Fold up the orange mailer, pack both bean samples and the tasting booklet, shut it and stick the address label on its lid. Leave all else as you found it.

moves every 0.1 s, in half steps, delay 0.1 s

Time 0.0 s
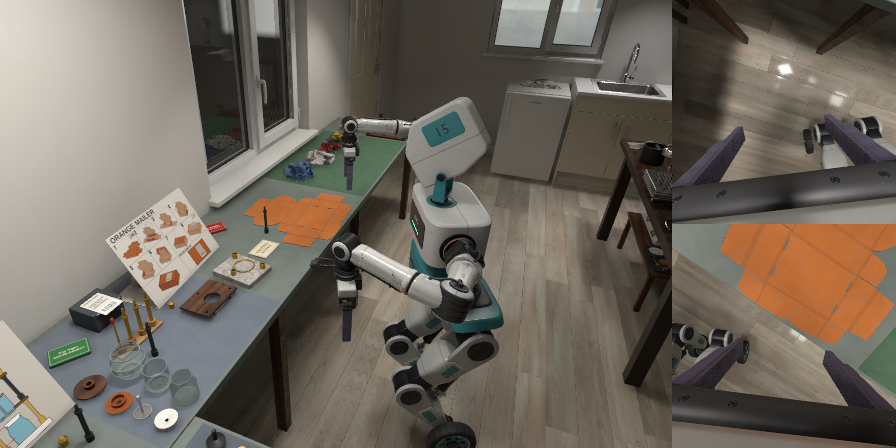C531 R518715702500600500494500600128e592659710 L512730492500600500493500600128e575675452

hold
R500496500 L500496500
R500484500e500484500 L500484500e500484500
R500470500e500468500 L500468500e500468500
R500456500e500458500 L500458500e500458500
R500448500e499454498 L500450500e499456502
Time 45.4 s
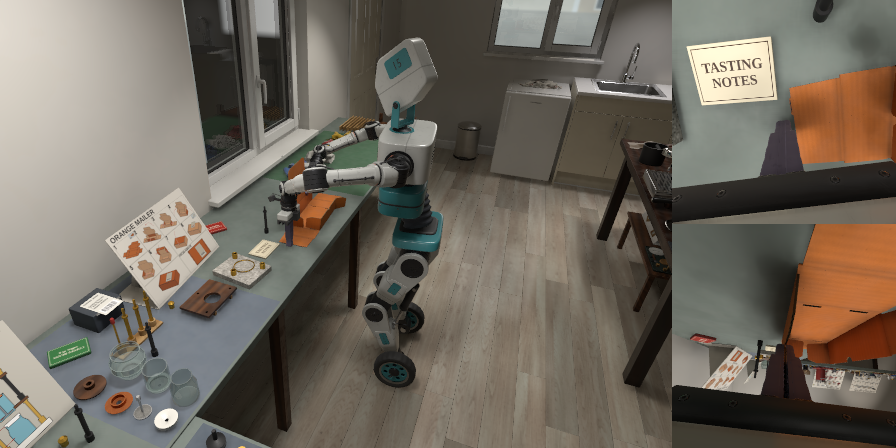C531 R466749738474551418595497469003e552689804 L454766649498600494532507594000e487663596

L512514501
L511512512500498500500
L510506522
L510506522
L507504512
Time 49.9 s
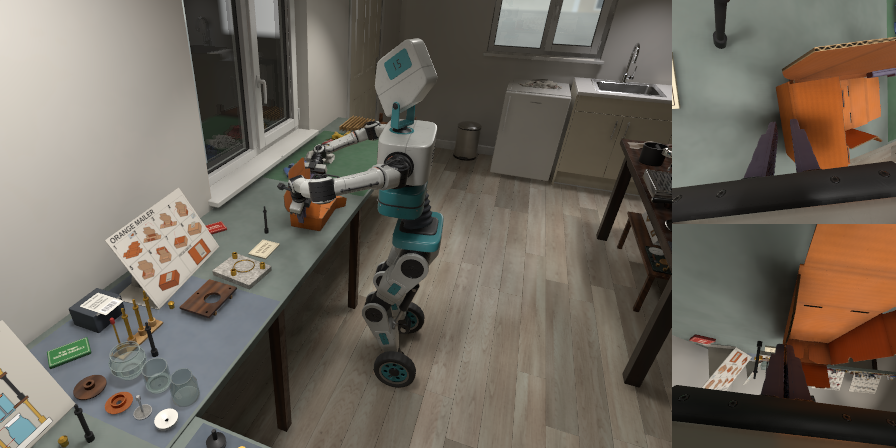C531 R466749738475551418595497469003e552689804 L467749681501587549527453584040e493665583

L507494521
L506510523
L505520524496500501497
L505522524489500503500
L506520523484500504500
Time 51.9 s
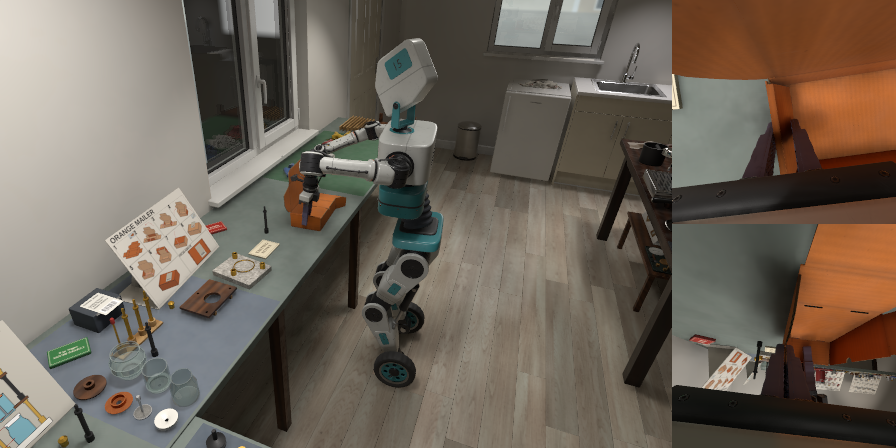C531 R466749738475552418595497469003e552689804 L469761689487599506530498595023e482659620

L495506488509502496490
L496504491507500498490
L498502493502500499491
L498502493491500504492
L497504495479500507493
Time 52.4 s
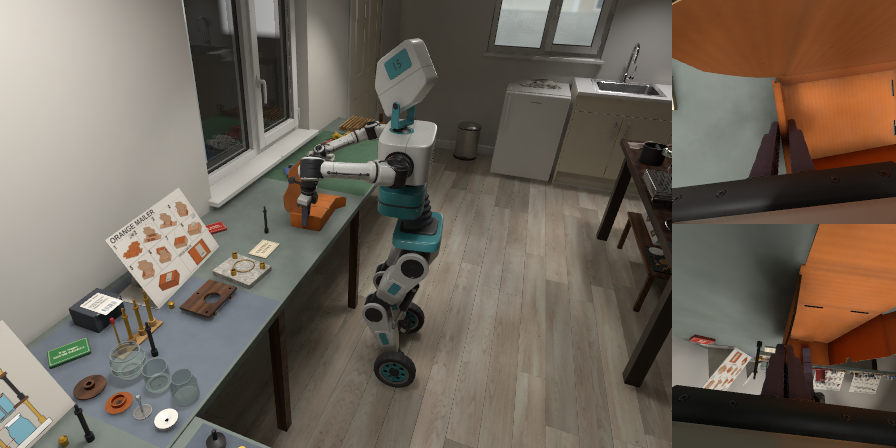C531 R466749738475552418595497469003e552689804 L469761688490599513530490595013e482660612

L497504497484500506494
L499504498493500502495
L499504498498500499495
L498504499500500500495
hold
hold
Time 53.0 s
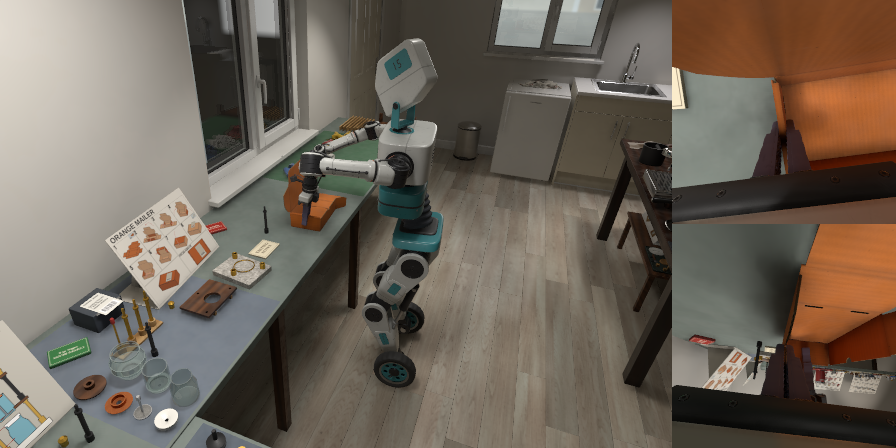C531 R466749738475552418595497469003e552689804 L469761687486599504530500595009e482659619

R503522503503500497521 L501512502
R503520503 L503520503
R502512501502500499500 L503528503
R498502499500500500500 L503532503501500498500
R496500499 L503532503
R498500506
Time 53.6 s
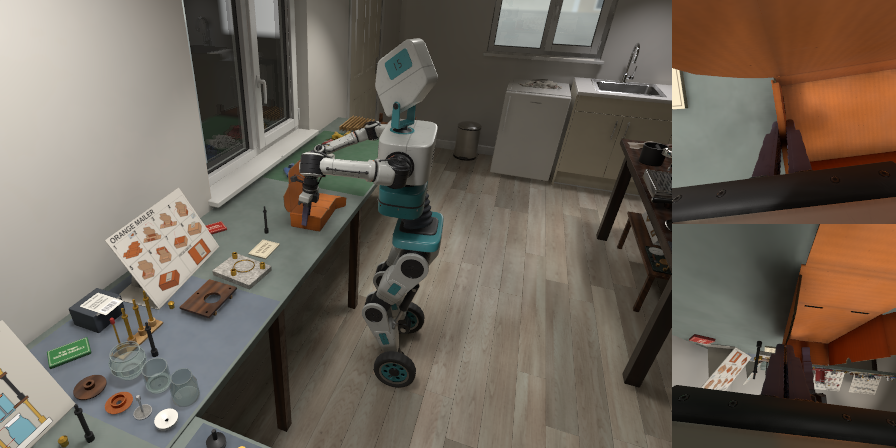C531 R466749738475552418595497469003e552689804 L469761687486599504530501595009e482659619

R514498539
R527498579
R530502596
R527506593
R517508578503496503500e513492506
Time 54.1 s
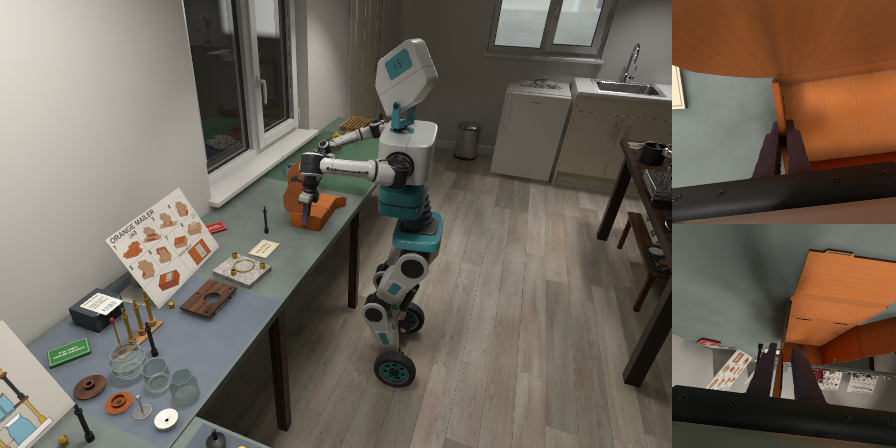C531 R472748754475552418595497469024e558688808 L469761687486599504530501595009e482659619

R508508559508492507496
R498508535515486513500
R492512514520482518493
R488512505521482521500
R487510502521482521500
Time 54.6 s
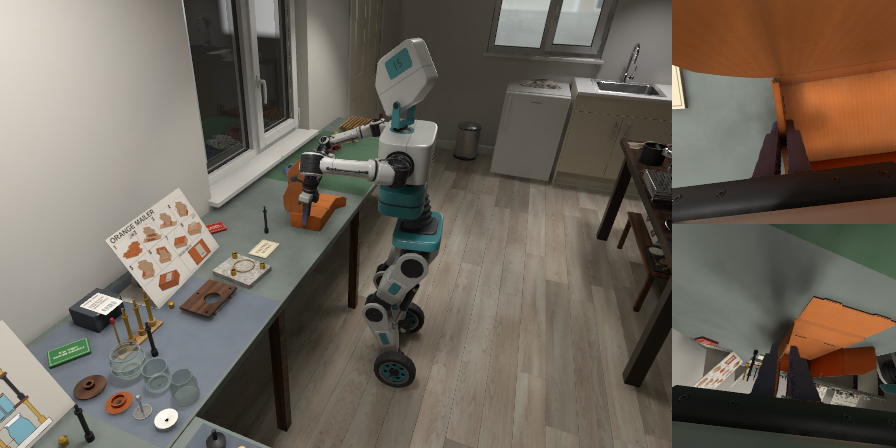C531 R473750765477559423597515482017e558686808 L469761687486599504530501595009e482659619

R486510504521482521500
R486512504521482521495
R486512504521482521500
R486512504522482519500
R486512504522482519500
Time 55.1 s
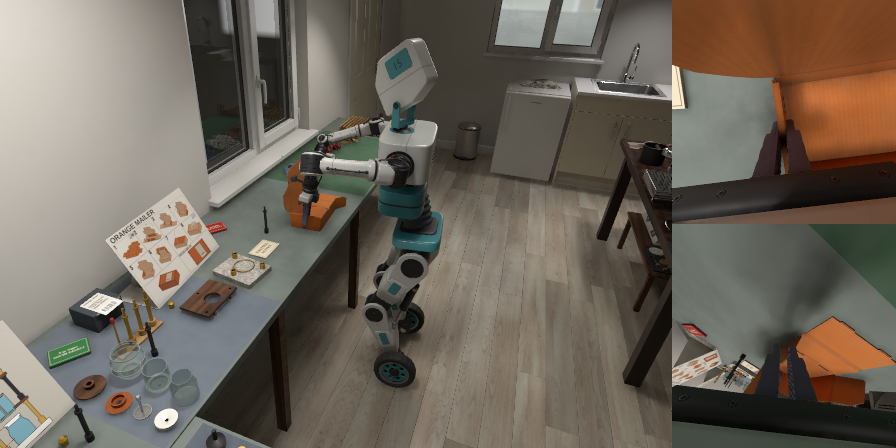C531 R470752766477568431594534502012e557685808 L469761688486599504530501595009e482659619

R486512504521482521496
R488510505521482521500
R488510505521480521500
R486510504521482521500
R487510502519482520495
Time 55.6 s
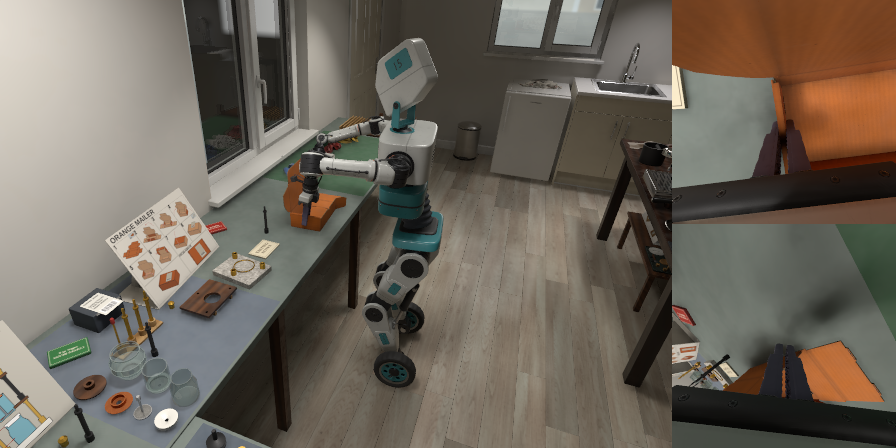C531 R467755767474576441583550527005e557683808 L469761688486599504530501595009e482659619

R487510500519482520500e503490503
R488512492520484518500
R485518460512490510500
R484524433505496504500
R512520451507496512500
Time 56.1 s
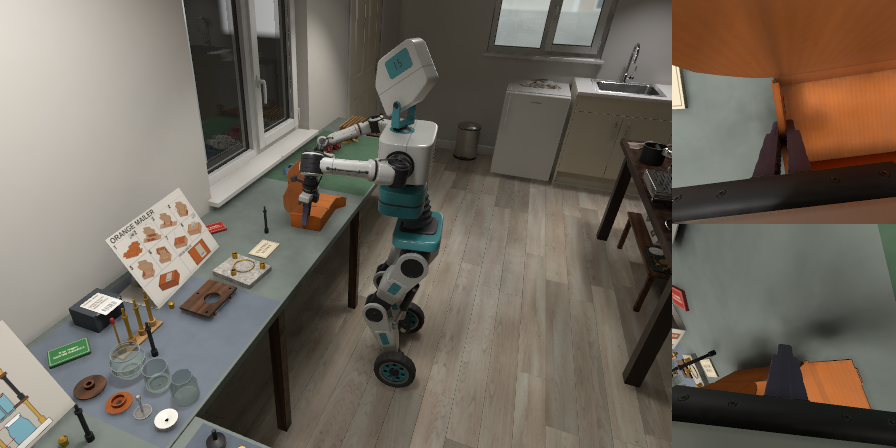C531 R464758761469580449570556545000e556682808 L469761688486599504530501595009e482659619

R544510486512492522500
R546504499515490521500
R531504492514492515500
R524504490516492511500
R524504490516492509500
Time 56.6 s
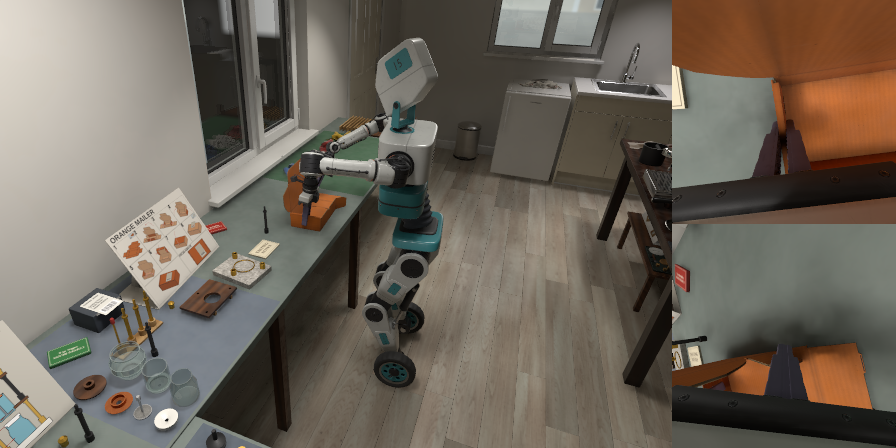C531 R473759755459580457556560557000e565680812 L469761688486599504530501595009e482659619

R518504487516490509500
R515504484515488506500
R515504484516488503500e494486500 L503530503
R513506483516488503500
R508504479516488503500
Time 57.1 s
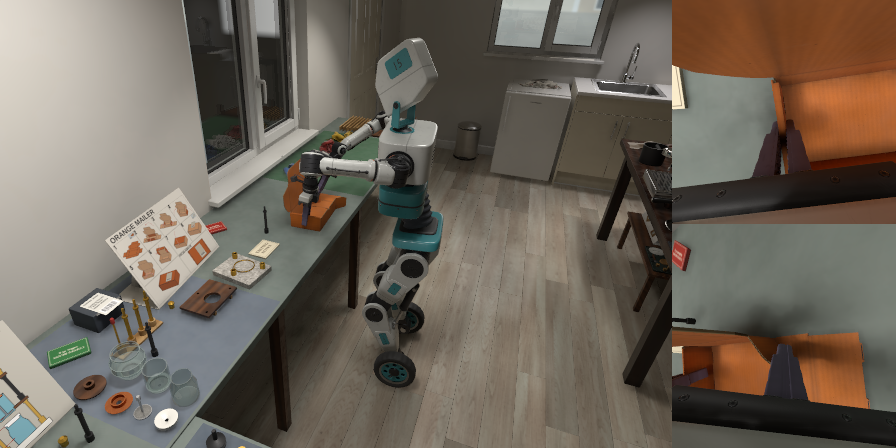C531 R478759751457583465545553571000e567677813 L469761688486599504530501595009e482659619

R507504475515486500500
R503502474515486500500
R502502471515488500500
R496502463513490500500
R489502457509490498500
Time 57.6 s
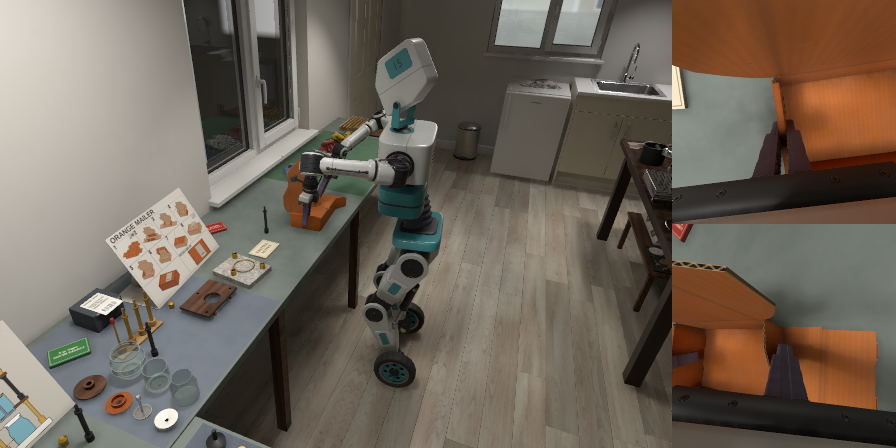C531 R480759744459587473535543583000e561677811 L469761688486599504530501595009e482659619

R481502459507492498500
R475502466507494498500
R469502470506496500500
R467502478504496499500
R467504486504496499500
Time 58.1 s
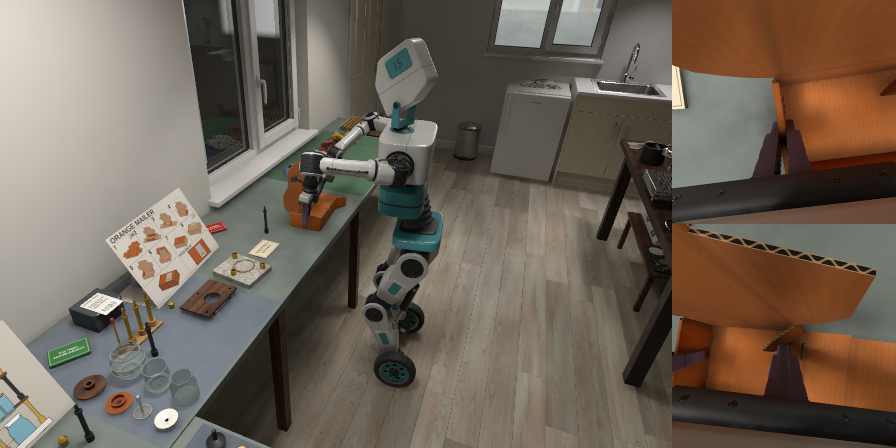C531 R474759734462589477530536588000e547677803 L469761688486599504530501595009e482659619

R471502494502496499500
R482502497
R495502503
R518502509498502501500
R536502519495506503500
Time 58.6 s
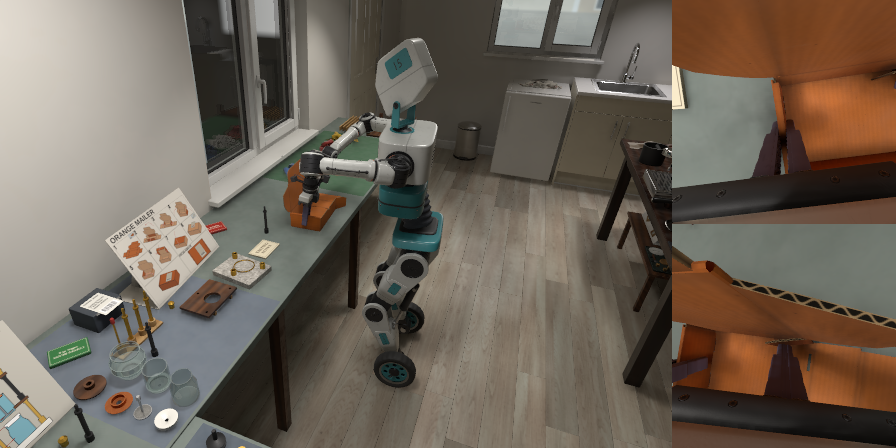C531 R472759733462590477529535589000e545677802 L469761688486599504530501595009e482659619

R539504530491506502500
R532504541489508501500
R521504556485512500500
R512504560484514499500e561494528
R503504540488510499500e537490517
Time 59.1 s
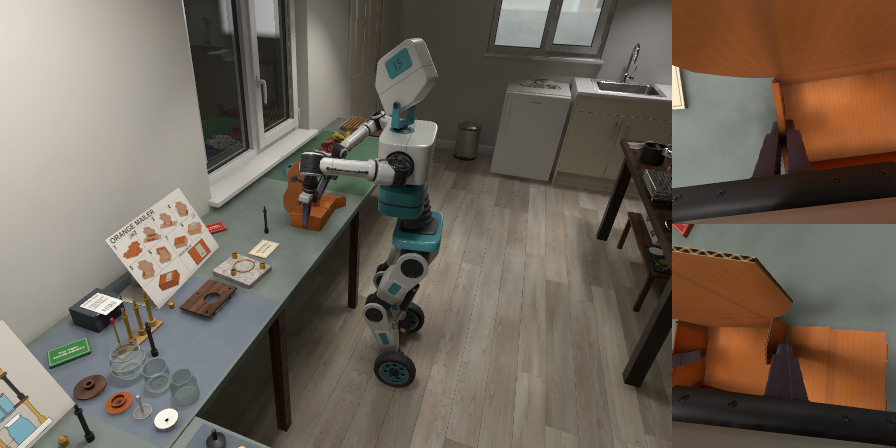C531 R480759745458586471537545581000e562677811 L469761688486599504530501595009e482659619

R498502514e511494505
hold
hold
hold
hold
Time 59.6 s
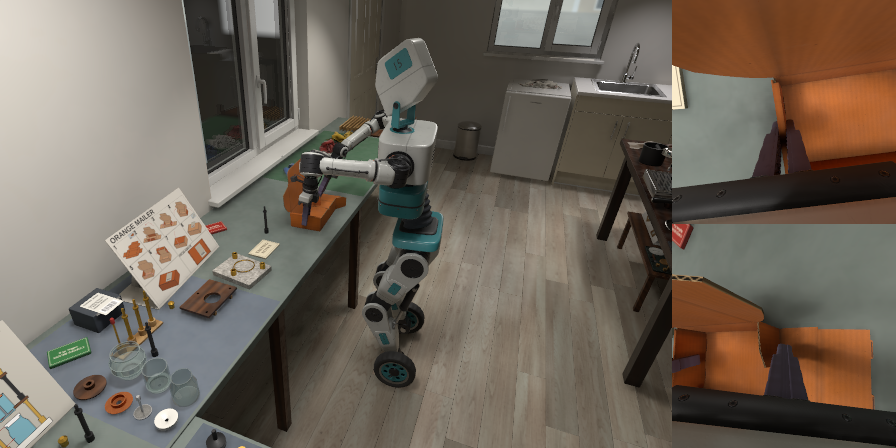C531 R480759747458586470539547579000e563676812 L469761688486599504530501595009e482659619

R531502523488502492500
R562498543473504486500
R576496545468504482500
R577496535470504483500
R585496516480502490500
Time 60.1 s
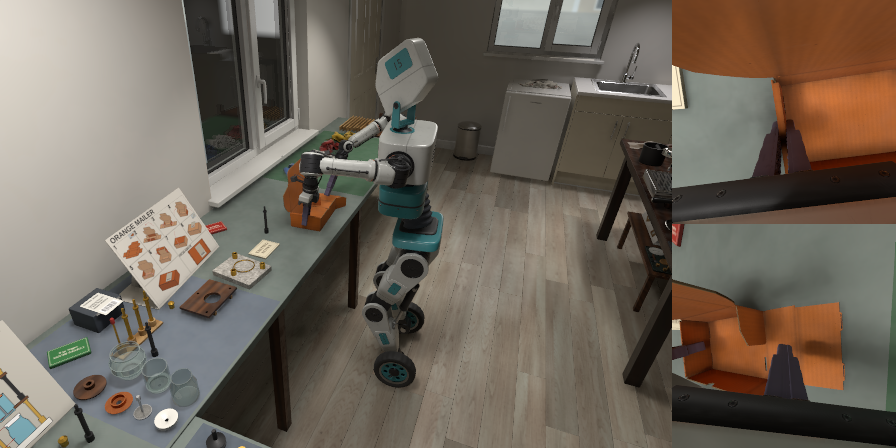C531 R494758755465583456546556569000e577675816 L469761688486599504530501595009e482659619

R593500496
R595502482499500498500
R589504472
R561514455
R525524436
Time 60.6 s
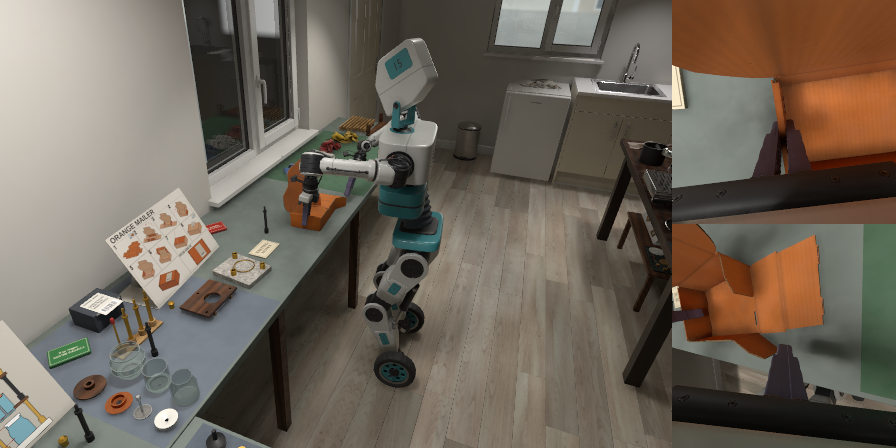C531 R519758752467581451548559565000e600673817 L469761688486599504530501595009e482659619

R484530427
R457530433e406530500
R446520478e432514499
R440510528
R448494543
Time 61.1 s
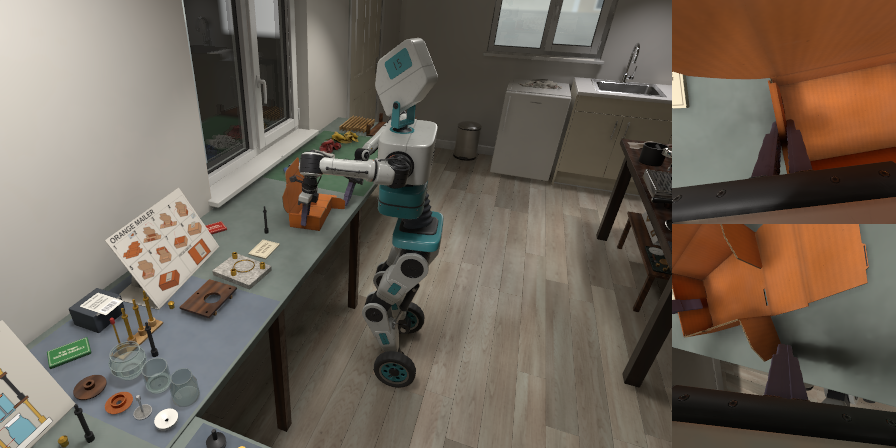C531 R512764741468581451548558565000e586677817 L468762688485599504529501596009e482659620

R453488532499498498500
R447486518498494493500
R441486504497492489500
R442484485496490486500
R450486471496490484500
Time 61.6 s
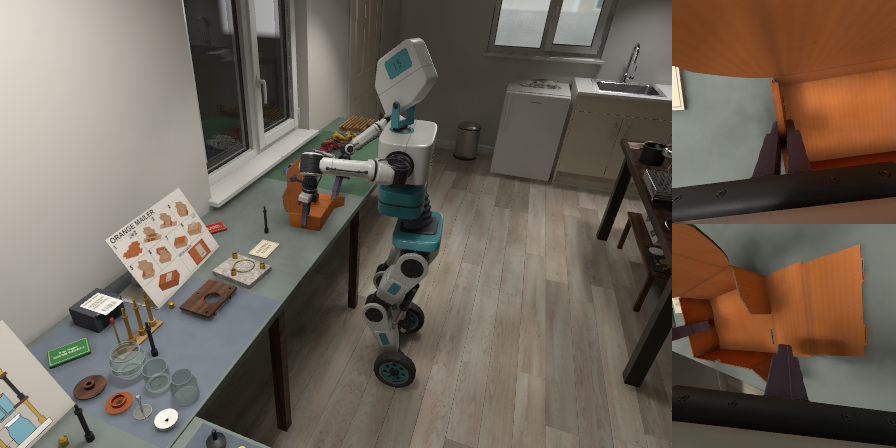C531 R499760744476582448549557566000e577677816 L468762688485599504529501596009e482659620

R461494464496490484500
R470504460496490486500
R484510456496494493500e452504480
R493510452
R502508457
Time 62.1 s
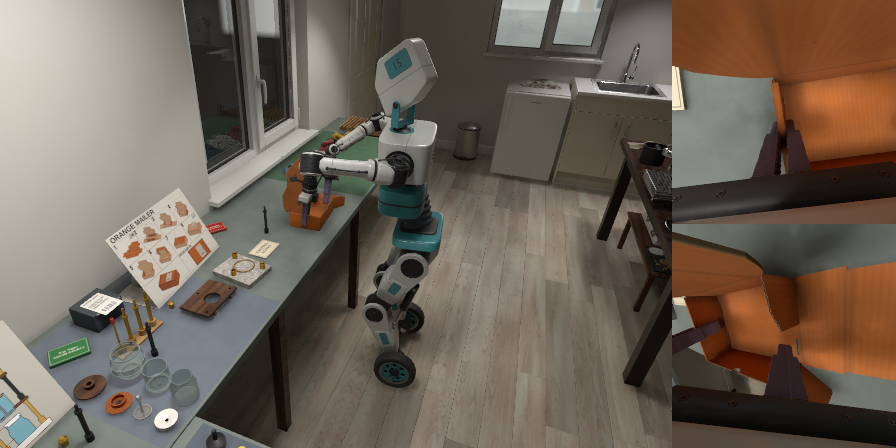C531 R491759733489582443549554568000e559679810 L468762688485599504529501596009e482659620

R511508462
R514506473
R512502481
hold
R498502501
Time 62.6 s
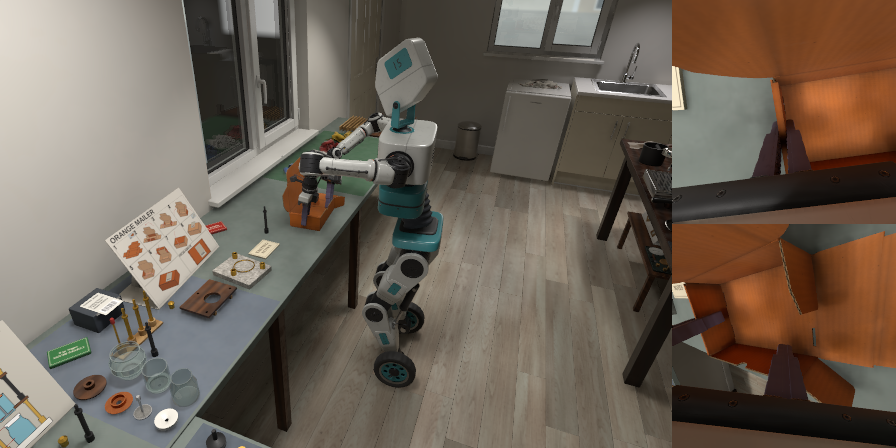C531 R494760725489582444549554568000e556679808 L468762688485599504529501596009e482659620

R489500518
R479498536
R484496549
R494494557
R507494556502506507500
